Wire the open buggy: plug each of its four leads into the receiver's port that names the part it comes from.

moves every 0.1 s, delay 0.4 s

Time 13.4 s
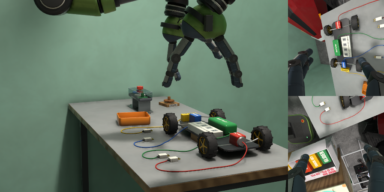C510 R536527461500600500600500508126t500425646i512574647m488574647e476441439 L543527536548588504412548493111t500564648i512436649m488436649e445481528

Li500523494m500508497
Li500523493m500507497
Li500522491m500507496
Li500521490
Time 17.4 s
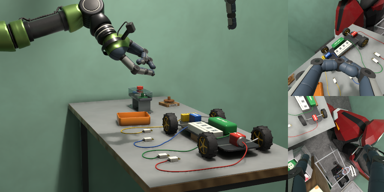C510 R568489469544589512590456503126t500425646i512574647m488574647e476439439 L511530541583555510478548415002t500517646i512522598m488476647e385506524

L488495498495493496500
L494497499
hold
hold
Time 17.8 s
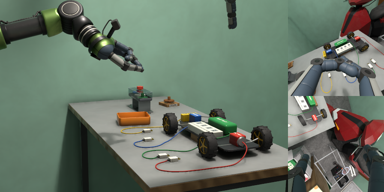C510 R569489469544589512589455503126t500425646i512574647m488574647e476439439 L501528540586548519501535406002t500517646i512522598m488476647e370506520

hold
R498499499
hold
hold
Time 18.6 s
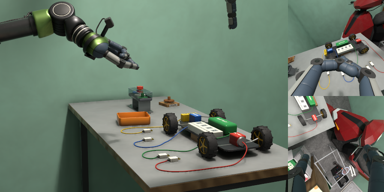C510 R569489469544589512589455503126t500425646i512574647m488574647e476439439 L498527540586546522508531405002t500517646i512522598m488476647e366505518

R498529499e501525500 L499529500e502528501
R498533499e501526500 L499533500e502528500
R498531499e501525500 L499532499e501528500
R498528499e501524500 L499529499e502528501
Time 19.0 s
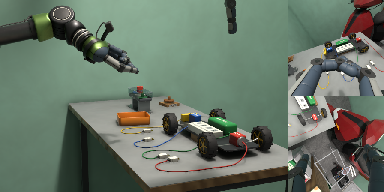C510 R569493469544589512589455503126t500425646i512574647m488574647e476441439 L498531539586546522508531405002t500517646i512522598m488476647e366507518

R498526499e501524500 L499526499e502528501
R498526499e501524500 L499526499e502528501
R498526499e501524500 L499526500e502528501
R498526499e501524500 L499526500e502528501
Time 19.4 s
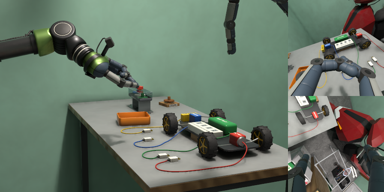C510 R569504469544589512589455503126t500425646i512574647m488574647e476450439 L498541540586546522508531405002t500517646i512522598m488476647e366516518

R498525499e501524500 L499526500e502528501
R498526499e501524500 L499527499e502528501
R498526499e501524500 L499527499e502528501
R498527499e501524500 L499527499e502528501
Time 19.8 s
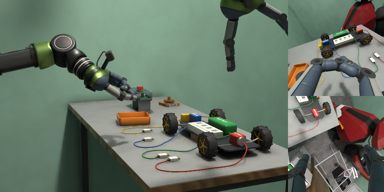C510 R569513469544589512589455503126t500425646i512574647m488574647e476459439 L498550540586546522508531405002t500517646i512522598m488476647e366525518

R498526499e501524500 L499526499e502528501
R498525499e501524500 L499525500e502528501
R498521499e501523500 L499521500e502528501
R498514499e501518500 L499515500e502523501
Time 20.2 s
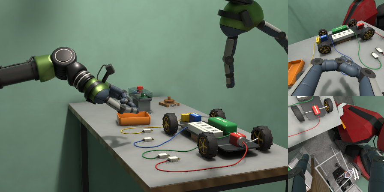C510 R569521469544589512589455503126t500425646i512574647m488574647e476469439 L498559540586546522508531405002t500517646i512522598m488476647e366535518

R498507499
hold
hold
L500501500
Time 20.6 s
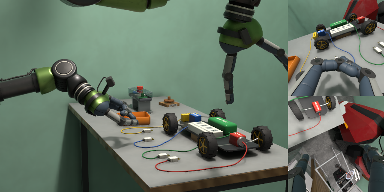C510 R569529469544589512589455503126t500425646i512574647m488574647e476478439 L498567540586546522508531405002t500517646i512522598m488476647e366544518

L504506501
L509512503
L514518505
L516522507500501500500
L515523506
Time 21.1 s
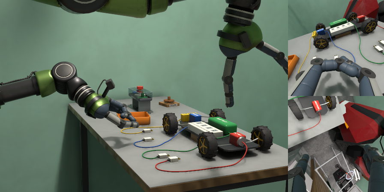C510 R569531469544589512589455503126t500425646i512574647m488574647e476481438 L498569540586546522508531405002t500517646i512522598m488476647e366547518

L513521506
L510518504
L507514503
L503509501
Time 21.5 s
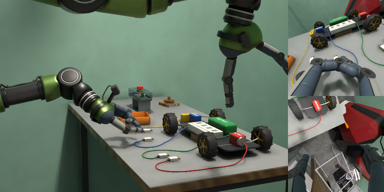C510 R569531469544589512589455503126t500425646i512574647m488574647e476481438 L502574541586546522508531405002t500517646i512522598m488476647e370548519

hold
hold
Lt500501500
Lt500502500
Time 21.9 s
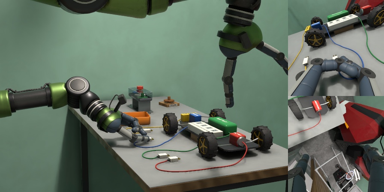C510 R569531469544589512589455503126t500425646i512574647m488574647e476481438 L506580543586546521507531405002t500517646i512522598m488476647e374548521

hold
L499501500t500501500m500513500
R498499500 Lt500490500m500517497
Lt500487500m500517496
Lm500515495
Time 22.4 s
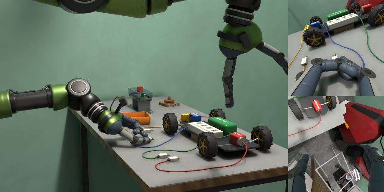C510 R569531469544589512589455503126t500425646i512574647m488574647e476481438 L507582543587545521507531405001t500517645i512522598m488476647e375548521

Lm500519493
Lm500519492
hold
Lt500493498
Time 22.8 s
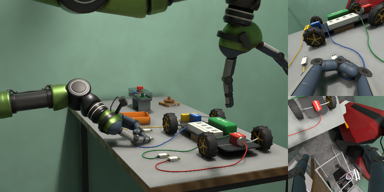C510 R569531469544589512589455503126t500425646i512574647m488574647e476481439 L507582543587545521507531405000t500511646i512522598m488486646e375548521

hold
hold
L501489498t500492497m500517493
L504478498499499500500
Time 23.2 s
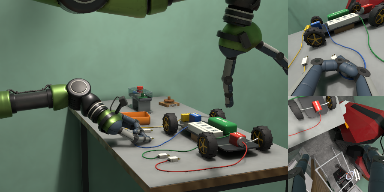C510 R569531469544589512589455503126t500425646i512574647m488574647e476481439 L507582543587545521507531405000t500511647i512522598m488487646e375548521

L507466498495496502500
L508462498489492504500
L509462498485490506500
L510465498483488507500
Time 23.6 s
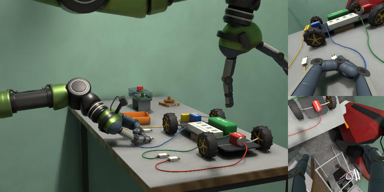C510 R569531469544589512589455503126t500425646i512574647m488574647e476481439 L507581543586546521507531405000t500511648i512522598m488488646e375548521

L511468498482487507500
L512472498482487508500
L513475498482487508500
L514477498482487508500
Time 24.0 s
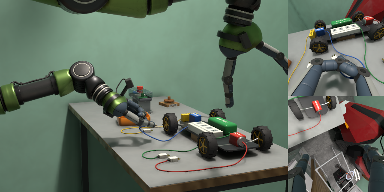C510 R569531469544589512589455503126t500425646i512574647m488574647e476481439 L510569542582552523514520403000t500512648i512522598m488488646e378548522

L515479498482487507500
L516481497482487507500
L517484498482487507500
L518485498482487508500
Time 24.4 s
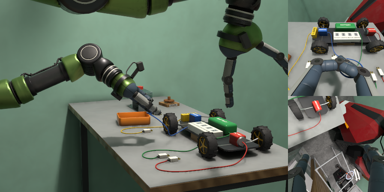C510 R569531469544589512589455503126t500425646i512574647m488574647e476481439 L514560542573564522528502404000t500512648i512522598m488488646e387548525

L519487498482487508500
L519489497482487508500
L520491497482487507500
L520492497483486507500
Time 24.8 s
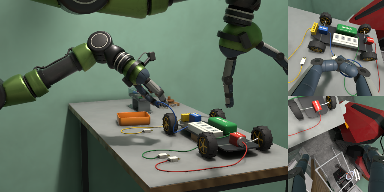C510 R569531469544589512589455503126t500425646i512574647m488574647e476481439 L519554541564575518543485411000t500512648i512522598m488488646e397547527

L521493498483486507500
L521495498482487507500
L521497498482487507500
L521498498482487507500
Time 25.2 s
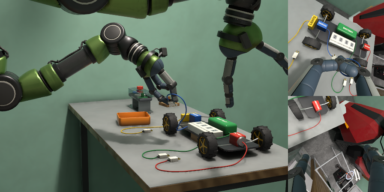C510 R569531469544589512589455503126t500425646i512574647m488574647e476481439 L526551540554583511558473423000t500512648i512522598m488488646e407545529

L522499498482487508500
L522499497482487508500
L523500497482487507500
L523502497483487507500
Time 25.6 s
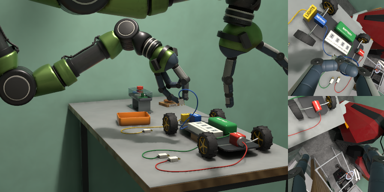C510 R569531469544589512589455503126t500425646i512574647m488574647e476481439 L533550540545589500571464440000t500512648i512522598m488488646e417541531

L523504497483487507500
L523507496483487507500
L524510495482486507500
L524514494482487507500
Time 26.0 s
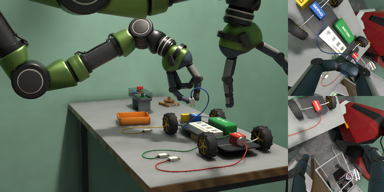C510 R569531469544589512589455503126t500425646i512574647m488574647e476481439 L541551538538592488583461459000t500512648i512522598m488488646e425537534

L521519493483487507500
L517524492485489506500
L511525492490492504500
L506523493
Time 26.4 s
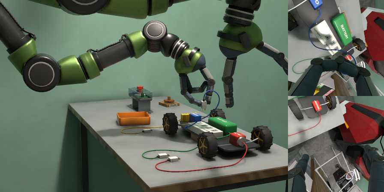C510 R569531469544589512589455503126t500425646i512574647m488574647e476481439 L549554537532591474591463481000t500512648i512522598m488488646e433532535

L503515496498498501500
L500508498
hold
L499500499
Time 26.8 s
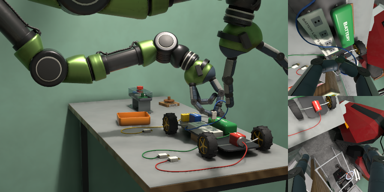C510 R569532469544589512589455503126t500425646i512574647m488574647e476481439 L555562534529588463594467497000t500512648i512522598m488488646e437529536

hold
hold
L498501499502499498500
L498504499503499497500
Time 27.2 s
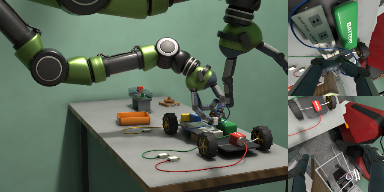C510 R569531469544589512589455503126t500425646i512574647m488574647e476481439 L556565534529588463595468499000t500512648i512522598m488488646e438529536

L497505499
L498503499
L499503499
L499503499
L499504499
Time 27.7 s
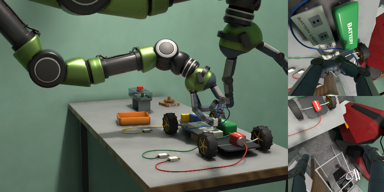C510 R569531469544589512589455503126t500425646i512574647m488574647e476481439 L556566534531588465594466499000t500512648i512522598m488488646e437529535

L499504499
L499506498
L499507498
L499507498
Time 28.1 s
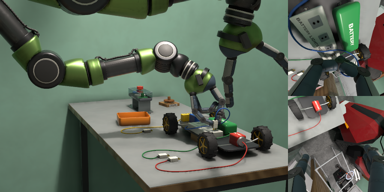C510 R569531469544589512589455503126t500425646i512574647m488574647e476481439 L556567534532588465594465499000t500512648i512522598m488488646e436530535

hold
hold
hold
L502505500497500508500
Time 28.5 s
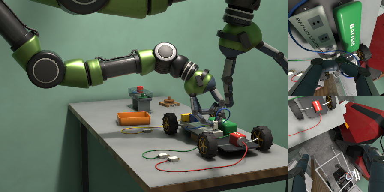C510 R568531469544589512589455503126t500425646i512574647m488574647e476481439 L555568534532588465594465499000t500512648i512522598m488489645e436530535

L504505501495500514500
L504505501495500513500
L502505500498500507500
L499505499502500496500
L495505498506500487500
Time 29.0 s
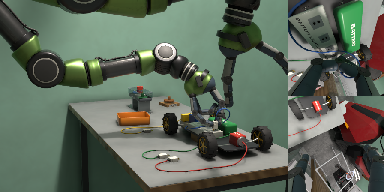C510 R568531469544589512589455503126t500425646i512574647m488574647e476481439 L555568533531588464594467499000t500513648i512522598m488490645e437529535

L493506497509499480500
L492506496509499479500
L494506497507499484500
L497506498503500492500
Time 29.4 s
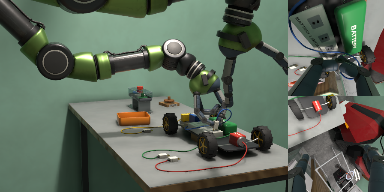C510 R568531469544589512589455503126t500425646i512574647m488574647e476481439 L556568534522589461597476500000t500512648i512522598m488489645e442525537

L501505500499500504500
L504505501495500514500
L507505502492500521500
L507506502492500522500
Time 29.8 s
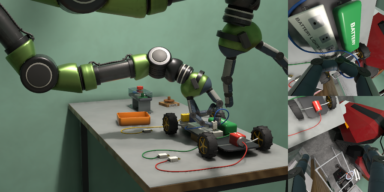C510 R568531469544589512589455503126t500425646i512574647m488574647e476481439 L555568533541585468590456498000t500513648i512522598m488490645e431534533

L506506502494500516500
L503506501498500508500
L499506499502500496500
L495506498506500486500
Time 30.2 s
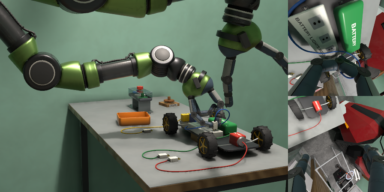C510 R568531469544589512589455503126t500425646i512574647m488574647e476481439 L555569533536587466592461499000t500513648i512522598m488490645e436530535

L493506497509499480500
L492506497509499479500
L494506497507499484500
L497506498504500492500
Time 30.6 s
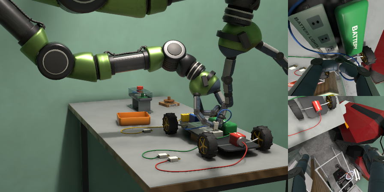C510 R568531469544589512589455503126t500425646i512574647m488574647e476481439 L556569534521589460597477500000t500512648i512522598m488489645e442525537

L501505499499500504500
L504505501495500514500
L507505502492500521500
L507506502492500522500
